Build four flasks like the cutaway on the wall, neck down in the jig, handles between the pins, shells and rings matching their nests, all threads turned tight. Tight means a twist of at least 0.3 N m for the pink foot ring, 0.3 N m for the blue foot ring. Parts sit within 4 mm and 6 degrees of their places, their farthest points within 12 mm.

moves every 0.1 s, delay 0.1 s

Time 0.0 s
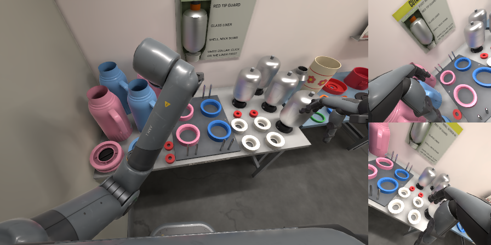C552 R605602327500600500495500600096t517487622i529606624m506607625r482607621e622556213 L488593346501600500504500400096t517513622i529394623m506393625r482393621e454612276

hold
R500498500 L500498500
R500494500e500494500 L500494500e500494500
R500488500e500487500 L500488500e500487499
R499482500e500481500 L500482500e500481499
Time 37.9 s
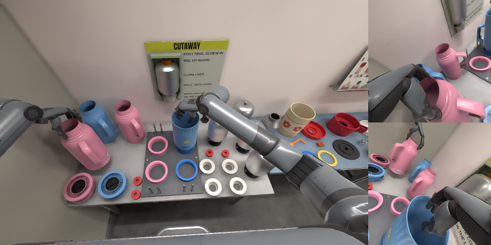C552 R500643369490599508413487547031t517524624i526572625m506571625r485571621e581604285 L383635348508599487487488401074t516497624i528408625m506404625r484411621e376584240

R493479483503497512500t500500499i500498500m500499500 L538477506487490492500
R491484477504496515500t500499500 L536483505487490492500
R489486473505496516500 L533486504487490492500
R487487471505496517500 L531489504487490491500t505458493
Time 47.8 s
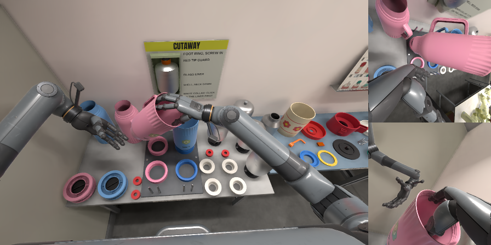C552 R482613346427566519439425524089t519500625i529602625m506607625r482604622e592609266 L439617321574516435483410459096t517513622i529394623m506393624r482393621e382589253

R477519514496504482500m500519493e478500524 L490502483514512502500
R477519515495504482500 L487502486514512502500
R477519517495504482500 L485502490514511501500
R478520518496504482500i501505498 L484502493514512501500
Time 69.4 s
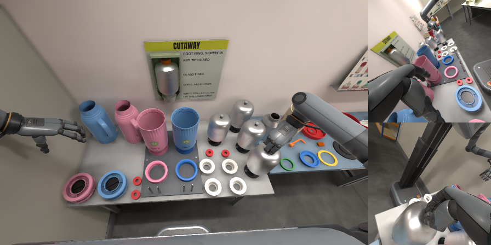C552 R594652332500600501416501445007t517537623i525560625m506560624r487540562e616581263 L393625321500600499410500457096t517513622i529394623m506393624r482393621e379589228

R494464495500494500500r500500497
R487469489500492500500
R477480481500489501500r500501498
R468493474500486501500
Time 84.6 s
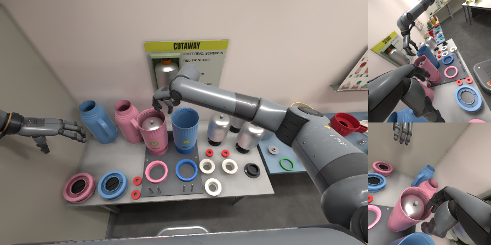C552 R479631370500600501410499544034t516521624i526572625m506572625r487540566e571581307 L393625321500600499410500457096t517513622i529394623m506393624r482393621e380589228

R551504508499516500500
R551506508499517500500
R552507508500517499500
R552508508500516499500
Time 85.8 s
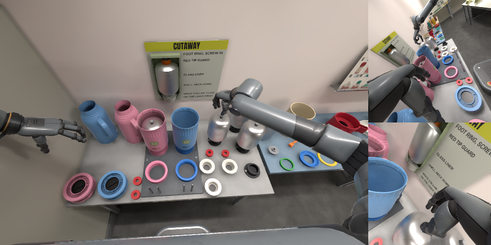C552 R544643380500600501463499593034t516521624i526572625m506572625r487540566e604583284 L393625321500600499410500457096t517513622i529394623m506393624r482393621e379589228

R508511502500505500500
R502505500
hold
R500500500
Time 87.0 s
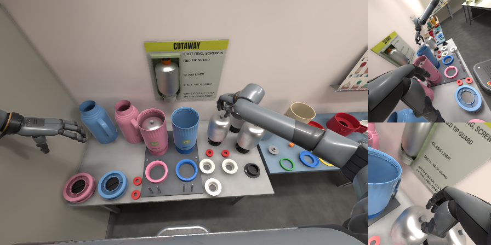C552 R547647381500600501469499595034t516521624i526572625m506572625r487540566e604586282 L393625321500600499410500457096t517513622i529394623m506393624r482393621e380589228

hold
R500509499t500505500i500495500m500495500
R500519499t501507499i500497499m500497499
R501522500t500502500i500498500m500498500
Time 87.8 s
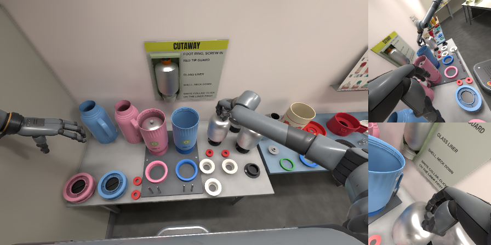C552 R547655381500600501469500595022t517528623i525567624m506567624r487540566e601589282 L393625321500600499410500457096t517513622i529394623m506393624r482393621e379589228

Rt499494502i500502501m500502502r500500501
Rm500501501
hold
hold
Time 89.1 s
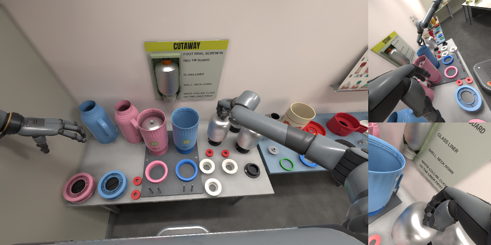C552 R547655381500600501469499595009t517534624i525560625m506560625r487540566e601589282 L393625321500600499410500457096t517513622i529394623m506393624r482393621e380589228

Rt503526489i499486495m500488494
R500498500m500488494r500500497
R500489500i499486495r500500497
R500479500
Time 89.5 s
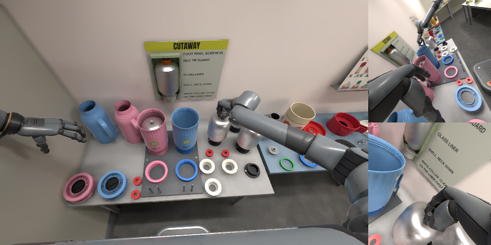C552 R547655381500600500469500595006t517536623i525559625m506559624r487540563e601589282 L393625321500600499410500457096t517513622i529394623m506393624r482393621e379589228

R500469499500498500500r500500497
R499464497500495500500e512479502
R496462491500493500500e514477500
R493466483500491500500r500501498e515479495
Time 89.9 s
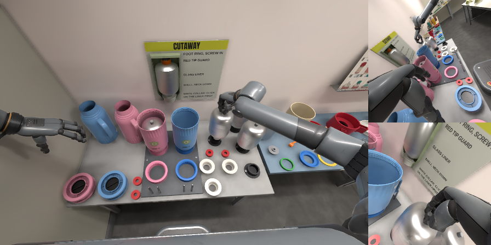C552 R547642380500600501465499594006t517536623i525559625m506559624r487540559e605584282 L393625321500600499410500457096t517513622i529394623m506393624r482393621e379589228

R489478472500489500500
R485491463500488500500
R483503456499487500500r500501499
R482508454499487500500
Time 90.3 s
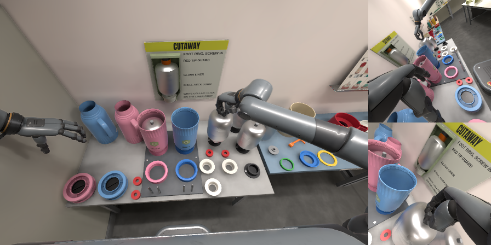C552 R542635367501600501450499586006t517536623i525559625m506559625r487541558e611577277 L393625321500600499410500457096t517513622i529394623m506393624r482393621e380589228

R482511454500487500500
R482511455500487501500
R484509459499488501500
R486508464499490500500
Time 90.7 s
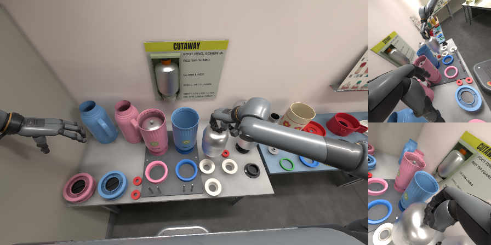C552 R534640347500600501434499575006t517536623i525559625m506559625r487542557e615577270 L393625321500600499410500457096t517513622i529394623m506393624r482393621e380589228

R489506473500492500500
R492504481500495500500
R495502489500497500500
R497501493499498500500
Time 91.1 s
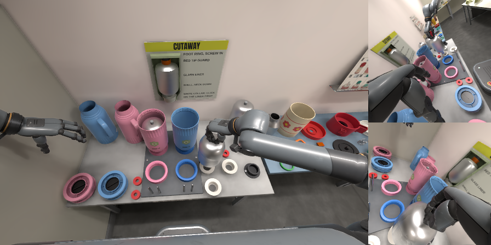C552 R529643337500600501426499568006t517536623i525559625m506559624r487542557e617577266 L393625321500600499410500457096t517513622i529394623m506393624r482393621e380589228

R499500497
hold
hold
hold
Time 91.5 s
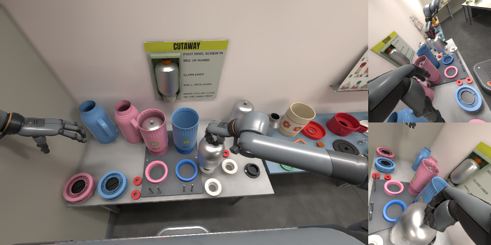C552 R529644336500600501426500567006t517536623i525559625m506559624r487542557e617577265 L393625321500600499410500457096t517513622i529394623m506393624r482393621e380589228

hold
hold
hold
R500502500
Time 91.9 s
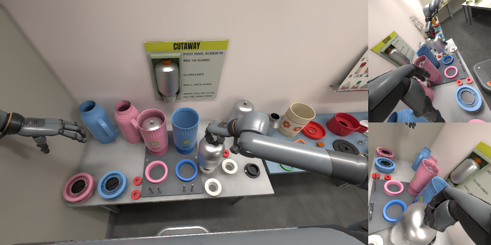C552 R529644336500600501426500567006t517536623i525559625m506559624r487542557e617577265 L393625321500600499410500457096t517513622i529394623m506393624r482393621e380589228

R500506499
R500507499
R499506499
R499508499
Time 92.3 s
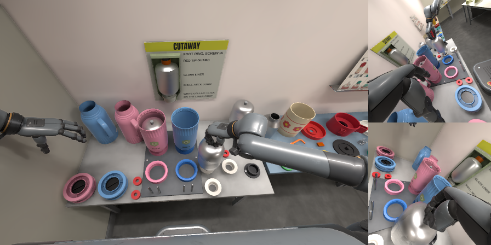C552 R529646336500600500426500567006t517536623i525559625m506559624r487542557e616579265 L393625321500600499410500457096t517513622i529394623m506393624r482393621e380589228

R500511499
R500507500
R500502500
hold
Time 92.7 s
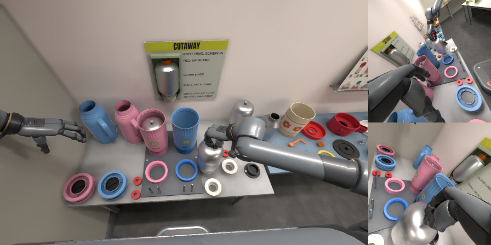C552 R529650336500600501426500567006t517536623i525559625m506559624r487542557e616581265 L393625321500600499410500457096t517513622i529394623m506393624r482393621e380589228

hold
hold
R502503498501500501500
R505508496502500502500
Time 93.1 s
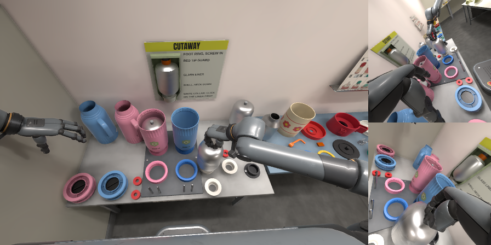C552 R529650336500600501426499567006t517536623i525559625m506559624r487542557e616581265 L393625321500600499410500457096t517513622i529394623m506393624r482393621e380589228

R504510497
R502509498
R500508499
R500510499500500500500
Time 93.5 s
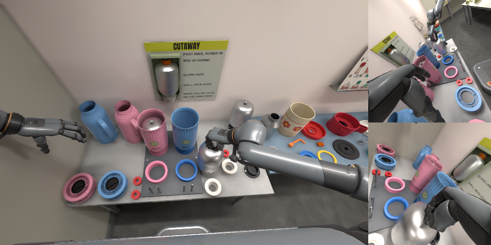C552 R530654335498600503426497567006t517536623i525559625m506559624r487542557e616583263 L393625321500600499410500457096t517513622i529394623m506393624r482393621e379589228

R500512500
R501513500
R502513499
hold
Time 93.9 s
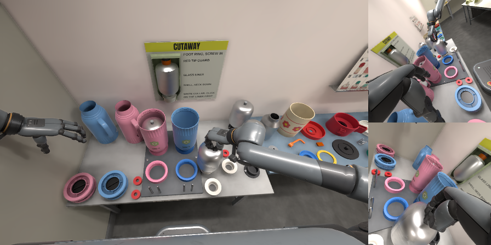C552 R530654336498600503425496567006t517537623i525559625m506560625r487542557e615583264 L393625322500600500410500457096t517513622i529394623m506393624r482393621e380589229

hold
R501513500
L500500502
L500500502
hold
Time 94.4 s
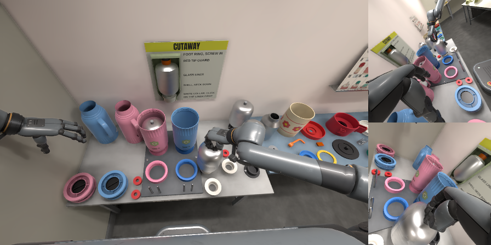C552 R530654336498600503425496567006t517537623i525559625m506560625r487542557e615584264 L393625322500600500410500457096t517513622i529394623m506393624r482393621e380590229

hold
R502506499
R502499499e503494501
R501490500
R501481501
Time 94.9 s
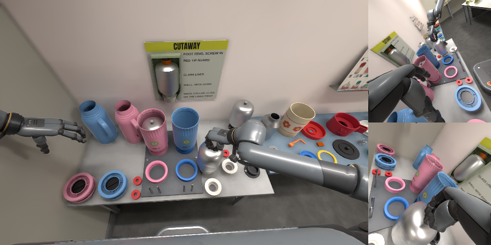C552 R530654335498600502426497567006t517537623i525559625m506560625r487542557e616582263 L393625321500600499410500457096t517513622i529394623m506393624r482393621e380589228

R504474505 L500499499
R508472510500501500500
R512467517500502500500
R515461522500502500500
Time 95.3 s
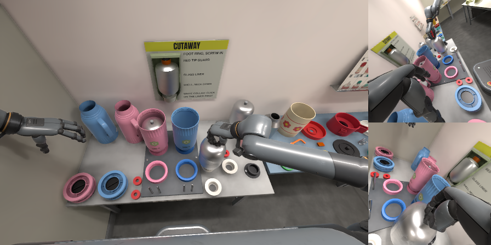C552 R532645337498600502426497567006t517537623i525559625m506560625r487542557e618575265 L393624321500600499410500457096t517513622i529394623m506393624r482393621e379589228

R517458525500502500500
R517456525500502500500
R514455524500502500500
R511454524501503500500
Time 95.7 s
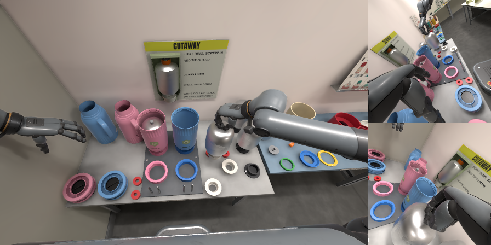C552 R539627347498600502428497569006t517537623i525559625m506560625r487542557e620562267 L393625321500600499410500457096t517513622i529394623m506393624r482393621e379589228

R507454525501503500500
R503453526500503500500
R498453526500503500500
R493454524500503500500
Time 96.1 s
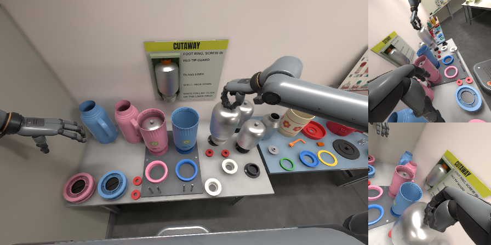C552 R542608358498600503431496572006t517537623i525559625m506560625r487542557e619555271 L393625321500600499410500457096t517513622i529394623m506393624r482393621e379589228

R487455523501503500500
R481456522501503500500
R474458520500503500500
R468461518500503500500e477495532
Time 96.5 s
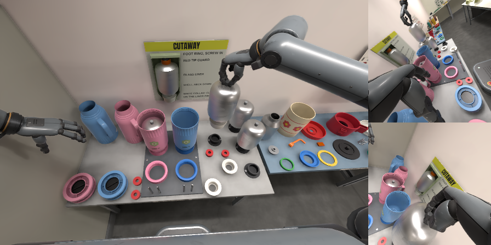C552 R537589368498600503434496575006t517537623i525559625m506560625r487542557e614554282 L393625321500600499410500457096t517513622i529394623m506393624r482393621e379589228

R464465516501503500500e474493532
R461468513501504500500e472493530
R459471510501504500500e470492528 Le500501500
R459476507501503500500
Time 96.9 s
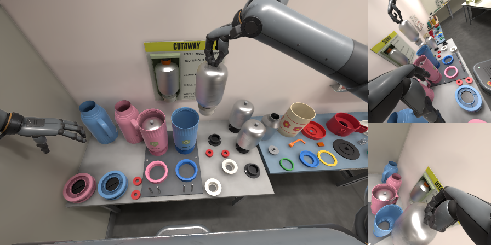C552 R522574375498600503438496578006t517537623i525559625m506560625r487542557e603553296 L393625321500600499410500457096t517513622i529394623m506393624r482393621e380589228

R460486501501503500500
R463494495501503500500
R473508488501503501500
R484517483501503501500
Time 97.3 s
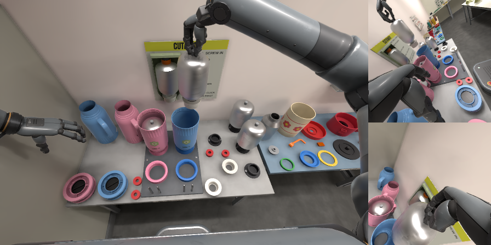C552 R505567376499600504442496581006t517537623i525559625m506560625r487542557e591550305 L393625321500600499410500457096t517513622i529394623m506393624r482393621e380589228

R493519484
R497514488500501500500
R499508493500501500500
R499504496
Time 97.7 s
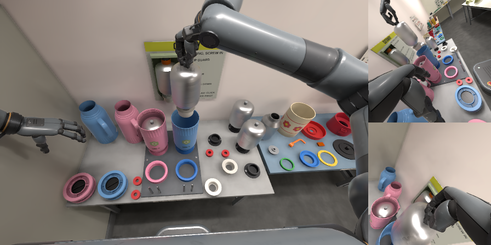C552 R500575371498600505445495583006t517537623i525559625m506560625r487542557e591554305 L393624321500600499410500457096t517513622i529394623m506393624r482393621e379589228

R499501498
hold
R501498499
hold
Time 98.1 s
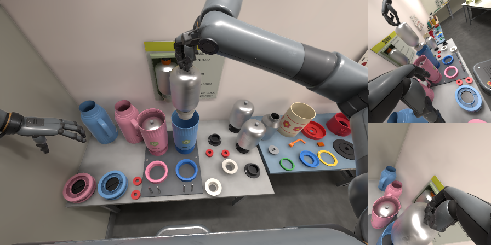C552 R500576370498600504445495584006t517537623i525559625m506560625r487542557e592554305 L393625321500600499410500457096t517513622i529394623m506393624r482393621e380589228

hold
hold
hold
hold
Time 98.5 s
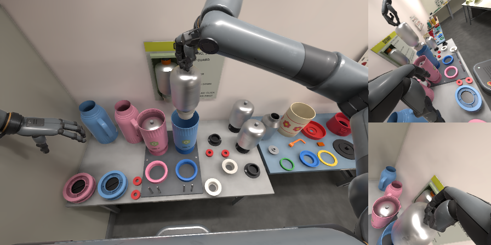C552 R500576370498600504445495583006t517537623i525559625m506560625r487542557e592554305 L393625321500600499410500457096t517513622i529394623m506393624r482393621e379589228

hold
R500506498500500501500
R500515496
R501522497
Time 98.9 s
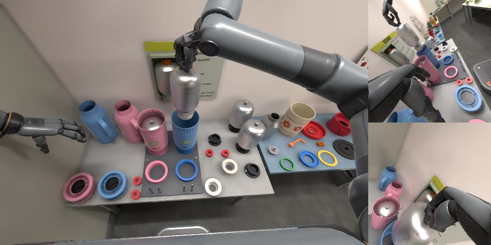C552 R500578369497600504445495583006t517537623i525559625m506560625r487542557e592555305 L393625321500600499410500457096t517513622i529394623m506393624r482393621e380589228

R501526499e504509496
R500535499e503512496
R500542499
R500547499
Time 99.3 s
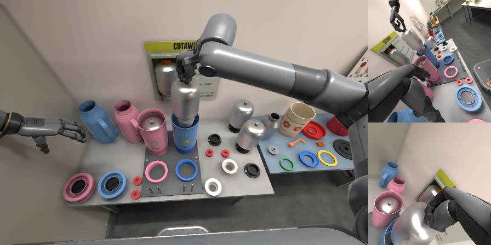C552 R500592369497600504445495583006t517537623i525559625m506560625r487542557e593560303 L393625321500600499410500457096t517513622i529394623m506393624r482393621e380589228

R500547500
R500548499
R500548499
R500548499
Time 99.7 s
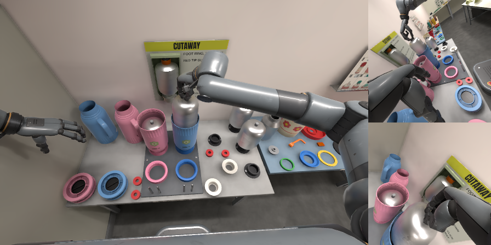C552 R500614369497600504445495584006t517537623i525559625m506560625r487542557e593570300 L393625321500600499410500457096t517513622i529394623m506393624r482393621e380589228

R500546499e496520494
R500543499e495519494
R500539499e494517495
R500530499e495513496
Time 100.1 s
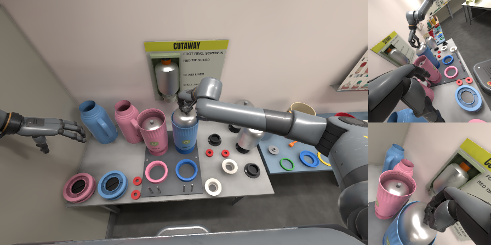C552 R500634369497600504445495584006t517537623i525559625m506560625r487542557e591580298 L393625321500600499410500457096t517513622i529394623m506393624r482393621e380589228

R500521499e496510497
R501515500e497507498
R500511500e498506498
R500505499e499503499
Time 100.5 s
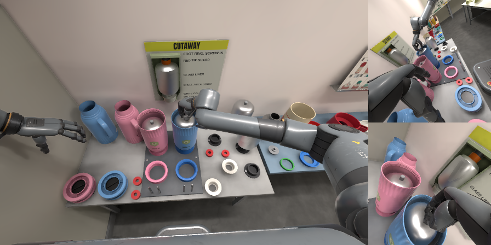C552 R500643370497600504445495584006t517537623i525559625m506560625r487542557e589584296 L393625321500600499410500457096t517513622i529394623m506393624r482393621e380589228

hold
hold
hold
hold
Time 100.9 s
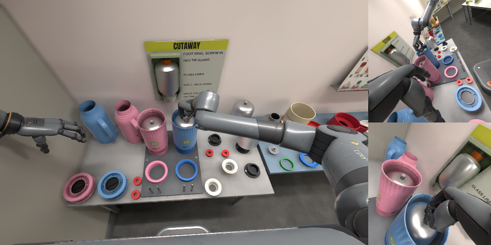C552 R500644369497600504445495584006t517537623i525559625m506560625r487542557e589585296 L393625321500600499410500457096t517513622i529394623m506393624r482393621e380589228

hold
R500505500
R500512500
R500511499
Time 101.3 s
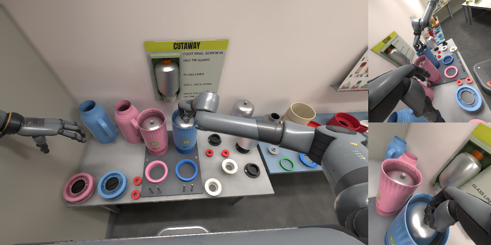C552 R500646370497600504445495584006t517537623i525559625m506560625r487542557e589586296 L393625321500600499410500457096t517513622i529394623m506393624r482393621e380589228

R500505499
hold
hold
hold
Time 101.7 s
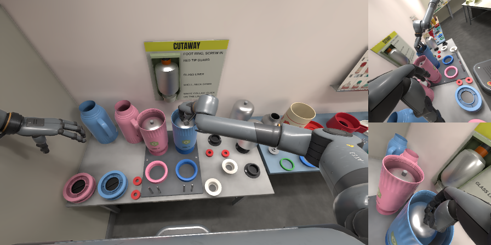C552 R500649370497600504445495584006t517537623i525559625m506560625r487542557e588587295 L393625321500600499410500457096t517513622i529394623m506393624r482393621e380589228

hold
R500499500
hold
Lr500502501
Lr502521500
Lr505556484
Lr505562459
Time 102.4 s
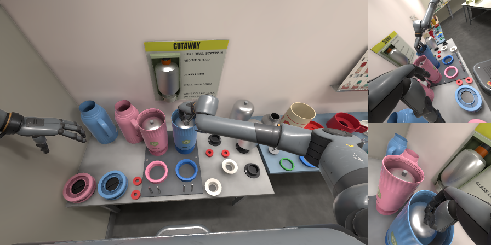C552 R500649370497600504445495584006t517537623i525559625m506560625r487542557e588587295 L393625321500600499410500457096t517513622i529394623m506393624r482398622e380589228

Lr503543451
Lr501515463
Lr500501482
Lr500500492
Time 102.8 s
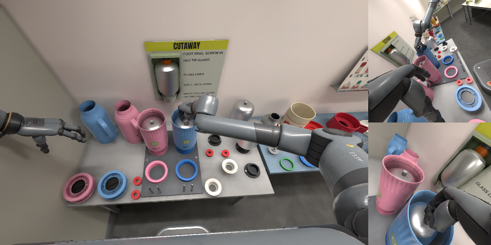C552 R500649370497600504445495584006t517537623i525559625m506560625r487542557e588587295 L393625321500600499410500457096t517514622i529394623m506393624r487460575e380589228

R500499499t502518493i499490496m500491496 L501501499t500496501i499509502m500504500
Rt501505498i500497499m500497499 L505506500500504500500t500491502i499514502m500509500
R500496500t500499500i500501500m500501500 L510513500500508500500t500487502i498516501m500512500
R500487500t500499500i500501500m500501500 L515521500500512500500t500487501i499512500m500512500
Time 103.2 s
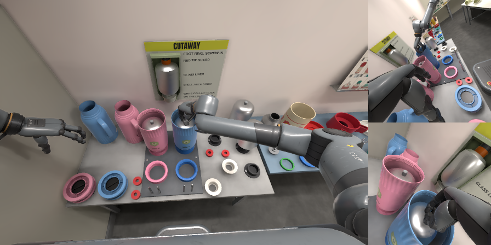C552 R500649370497600504445495584007t517536623i525559625m506560625r487542557e588588295 L394626321500600499409500459095t517511622i528401625m506397624r487460567e380590228

R501476500t500499500i500502500m500502500 L519527499500515500500i499511499m500512500
R503467499500497500500t500498500i500502500m500502500 L521529499500516500500i500505500m500512500
R509464498499494500500t500493500i501507500m500507500r500499504 L521530499500517500500t500496498i499505500m500511500
R523467497499489499500t500488501i501511500m500511500r500498506 L521532498500518500500t500491499m500505500
